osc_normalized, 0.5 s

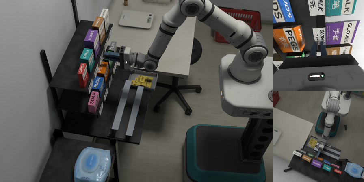R 745 17 304, 99 -10 0, 0 1 100, 11. Camera 487 1201 1446, 6 -65 -76, -100 -9 0

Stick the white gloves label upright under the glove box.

[0.006, 0.000, 0.001, 0.004, -0.005, -0.001, 0.42]
